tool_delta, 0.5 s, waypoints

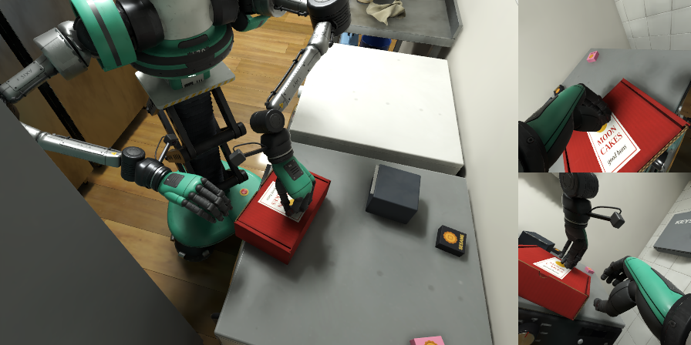R -89 598 358, 66 70 -28, 60 -71 -36, 41, tips 15 19 124, 21 75 126, 4 75 125, -12 75 122, -27 77 109. L 72 631 376, -4 100 -7, -70 2 72, 0, tips 15 -45 123, 21 -54 125, 4 -49 124, -13 -51 122, -28 -53 110. Base. Camera 720, 0 79 61, 100 0 0

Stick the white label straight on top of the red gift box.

R500500501500500500501t500500500i500500500m500500500r500500500l500499500 L499517487499500500500t500499499i500502499m500500501r500499500l500500500 B500500500
